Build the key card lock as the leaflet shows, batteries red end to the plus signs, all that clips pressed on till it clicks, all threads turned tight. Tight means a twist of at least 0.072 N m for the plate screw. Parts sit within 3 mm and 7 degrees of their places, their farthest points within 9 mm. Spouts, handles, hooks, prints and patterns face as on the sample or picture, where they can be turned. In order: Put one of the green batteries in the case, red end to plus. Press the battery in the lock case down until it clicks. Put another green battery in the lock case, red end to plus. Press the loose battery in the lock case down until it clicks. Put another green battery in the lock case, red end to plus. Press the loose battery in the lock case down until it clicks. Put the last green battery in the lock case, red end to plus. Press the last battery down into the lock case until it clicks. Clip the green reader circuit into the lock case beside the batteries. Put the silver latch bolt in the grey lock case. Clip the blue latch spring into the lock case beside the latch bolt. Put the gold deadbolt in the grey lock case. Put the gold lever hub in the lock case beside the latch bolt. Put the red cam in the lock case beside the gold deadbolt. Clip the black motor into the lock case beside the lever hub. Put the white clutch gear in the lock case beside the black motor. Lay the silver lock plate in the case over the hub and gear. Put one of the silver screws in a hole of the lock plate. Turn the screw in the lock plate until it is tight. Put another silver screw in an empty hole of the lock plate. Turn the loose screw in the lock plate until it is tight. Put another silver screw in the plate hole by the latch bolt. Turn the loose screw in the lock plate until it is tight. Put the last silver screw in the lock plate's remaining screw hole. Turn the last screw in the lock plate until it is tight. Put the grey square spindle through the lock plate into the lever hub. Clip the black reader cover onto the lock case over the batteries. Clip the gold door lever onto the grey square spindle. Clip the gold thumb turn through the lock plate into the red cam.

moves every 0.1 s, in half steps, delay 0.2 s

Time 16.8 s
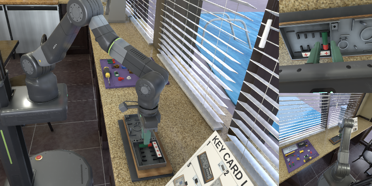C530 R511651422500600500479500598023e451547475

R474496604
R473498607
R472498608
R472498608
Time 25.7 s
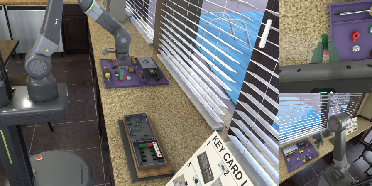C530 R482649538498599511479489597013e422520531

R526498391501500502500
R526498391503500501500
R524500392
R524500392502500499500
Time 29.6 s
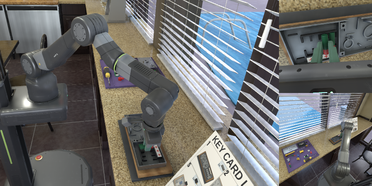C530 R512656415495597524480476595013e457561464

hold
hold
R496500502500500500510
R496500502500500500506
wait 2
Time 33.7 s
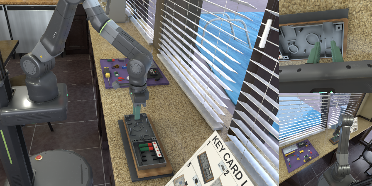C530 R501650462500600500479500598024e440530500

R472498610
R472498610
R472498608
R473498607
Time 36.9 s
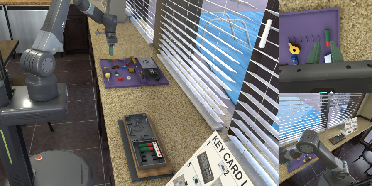C530 R458655635500600500479500598024e413537579

hold
hold
R499498498
hold
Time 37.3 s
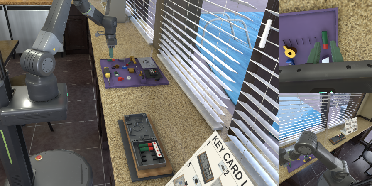C530 R458658636500600500479500598024e414539581

hold
R500498496
hold
R500498496
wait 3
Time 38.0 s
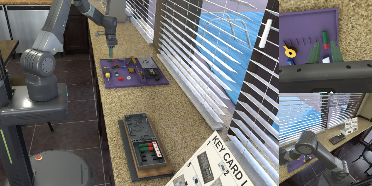C530 R458658636500600500479500598024e414539581

R499510498
R499520498
R499526498
R499524498
R499518498
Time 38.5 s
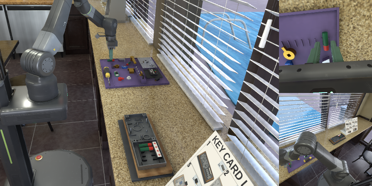C530 R458661636500600500479500598024e414540582

R499512498
R499506498
hold
hold
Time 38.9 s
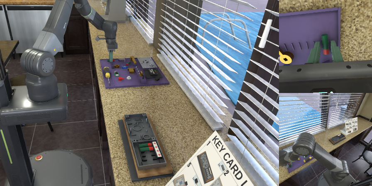C530 R458665636500600500479500598024e415542584

hold
R499498498500500500476
hold
hold
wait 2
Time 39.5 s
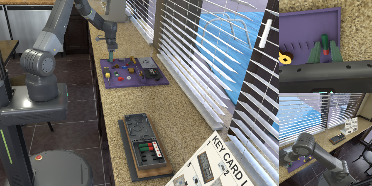C530 R458665636500600500479500598013e415542584

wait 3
R499480498
R498464496
R501450488
R504446478
R509448450503500501500
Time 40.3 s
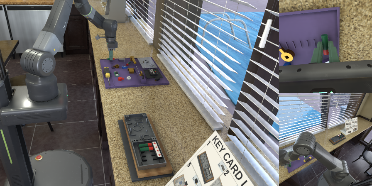C530 R458660635500600500479500598013e414539581

R518456423
R522470402503500501500
R524486392503500501500
R525496389503500501500
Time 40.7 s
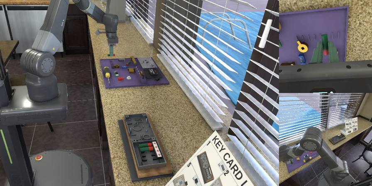C530 R461651626500600502479498598013e413532572

R525498389503500501500
R523498390503500501500
R524498388503500501500
R525498389
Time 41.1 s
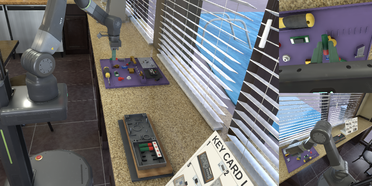C530 R467649600499600505479495598013e415525556

R525498389502500499500
R525500389502500499500
R525500389503500501500
R523498390503500501500
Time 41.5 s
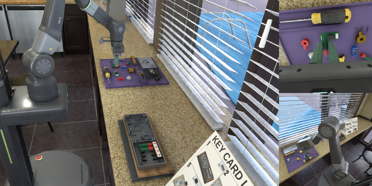C530 R472649579498600507479493598013e417522547

R526498391
R525498389502500499500
R525500389503500501500
R524500392
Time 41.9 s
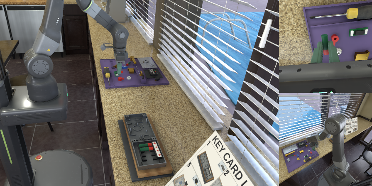C530 R479649552498600509479490597013e421520534

R526500391501500502500
R526498391503500501500
R526498391
R524498392502502499500
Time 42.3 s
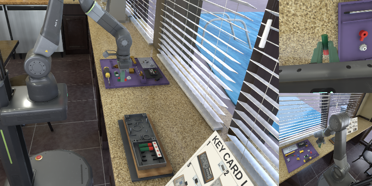C530 R484649529497599512479488597013e426521524

R523500390503502501500
R525500389503500501500
R526498391
R525498394500500500500
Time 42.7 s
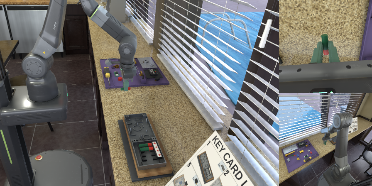C530 R490649505497599515480485597013e432524513

R524500392503500501500
R524500392
R524498392503500501500
R522498393
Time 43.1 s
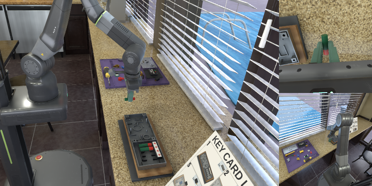C530 R496649481496598517480483596013e439529501

R524498392502500499500
R525498394502500499500
R524498392503500501500
R522498393
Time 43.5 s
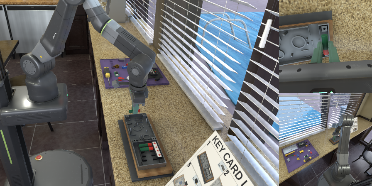C530 R501649460496598519480481596013e443534492

R523500395502502499500
R524500396502502499500
R522500400503500501500
R518500411
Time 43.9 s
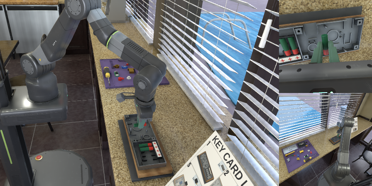C530 R507649437495598521480478596013e449544478

R516502424502500499500
R513506439
R509512452
R505516475500500500500
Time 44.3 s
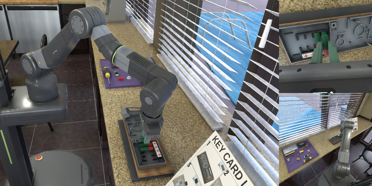C530 R512649417495597523480476595013e455557466

R501516493
R500508500
hold
hold
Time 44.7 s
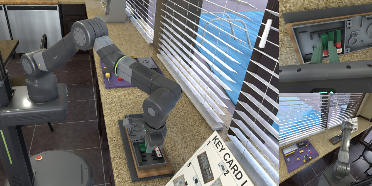C530 R514653410495597524480476595013e457565461

hold
hold
R497498504
R496498505
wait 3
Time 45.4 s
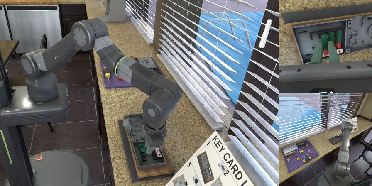C530 R513653410495597524480476595013e457564461

R498500501
R498506501
R496510502
R496512502
R498510501
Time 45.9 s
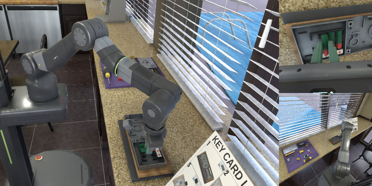C530 R513655411495597524480476595013e457565461

R498508501
hold
R496500502
hold
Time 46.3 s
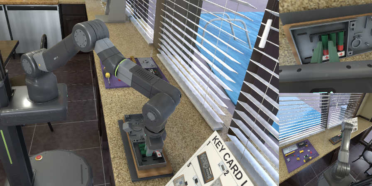C530 R513657411495597524480476595013e458566461

hold
R496500502500500500510
R496500502500500500506
hold
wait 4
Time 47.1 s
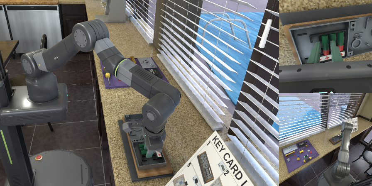C530 R513657411495597524480476595019e458566461

hold
R499486498
R500476496497500499500
R500480491486500496500
R500492491475498495500
R502496490469498494500
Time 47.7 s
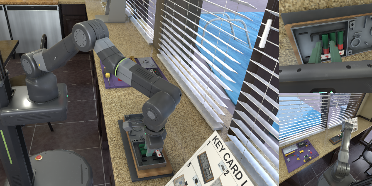C530 R514654410495597522480478595019e457563462

R502498490469500494500
R499502494479500495500
R499508498
R497508499
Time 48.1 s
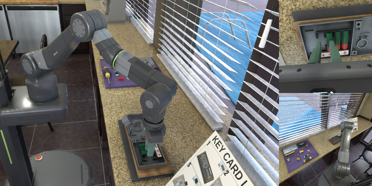C530 R514654407500600501479499598019e455557467

R498512501
R498514501
R498516501
R499514503
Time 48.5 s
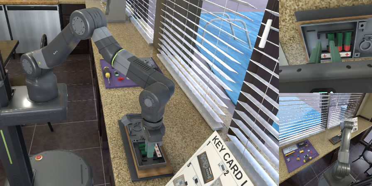C530 R514656407500600500479500598019e455557467

R499518503
hold
hold
R499500503500500500505
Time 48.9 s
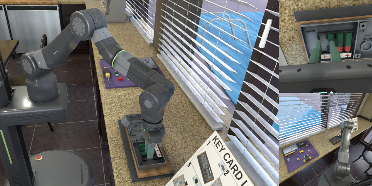C530 R514656407500600500479500598019e456558467

R498482505
R497470520500498500500
R492468540500496500500
R489480565500492500500
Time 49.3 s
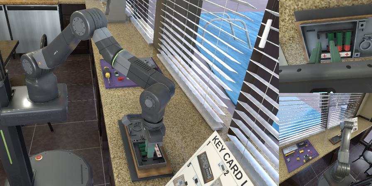C530 R514653408500600500478500598024e455555468

R489488585499490498500
R488494601500488500500
R486496610500486500500
R484498610500486500500
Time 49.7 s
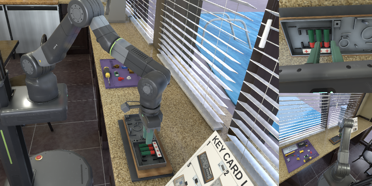C530 R512650425500600500472500596024e451546478

R484498610500486500500
R487498611500486500500
R487498611500486500500
R485498612503486501500
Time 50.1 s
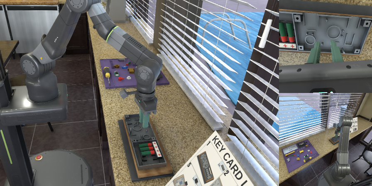C530 R509651449500600499461501592024e447537492

R484498610503486501500
R486498610500486500500
R487498611500486500500
R487498611500486500500
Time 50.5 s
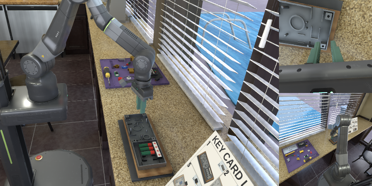C530 R506650473500600500452500588024e443531504

R485498612502486499500
R485498612502486499500
R484498610500486500500
R486498610500486500500
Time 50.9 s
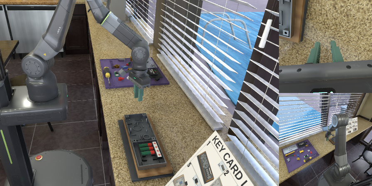C530 R504650494500600500444500583024e440528513

R486498610503486501500
R486500610503486501500
R486498610500488500500
R486498610500488500500
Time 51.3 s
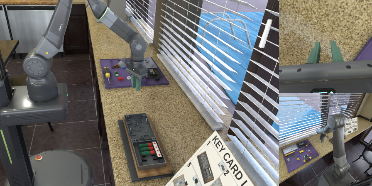C530 R501650521500600500434500576024e436526526

R486498610502486499500
R486500610502486499500
R486498610502486499500
R486498610501486502500
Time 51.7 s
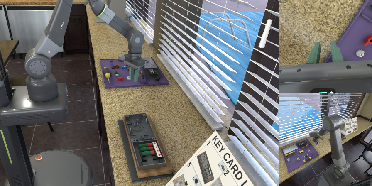C530 R498650542500600500428501570024e433526534

R488498609501486502500
R488500609502486499500
R486498610502486499500
R486498610502486499500
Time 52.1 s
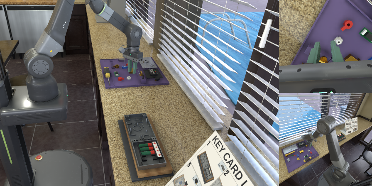C530 R495650569500600500421500561024e431528548

R488500609502486499500
R487500607501486502500
R485498608501486502500
R486500605502486499500
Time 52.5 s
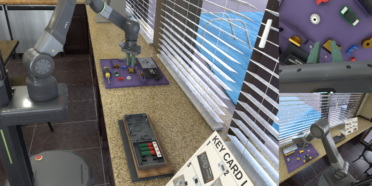C530 R492650593500600500415500552024e430532559

R487502600502488499500
R488506588500488500500
R490512575500490500500
R492518557502492499500
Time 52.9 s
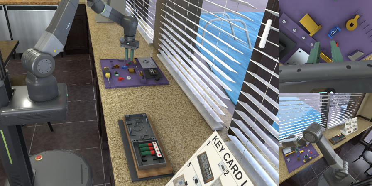C530 R490651613500600500410500545024e429537568

R496524539503494501500
R497524520
R498520505502498499500
hold
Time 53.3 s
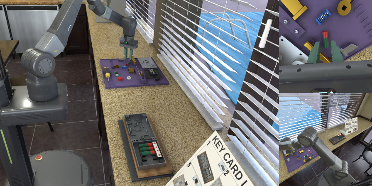C530 R489656625499600500408500539024e430544577

hold
R498498496500500500500
hold
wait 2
R500498496
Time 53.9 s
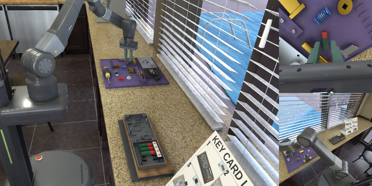C530 R489658625500600500408500539024e430544577

R502498495
hold
R498498496
hold
hold
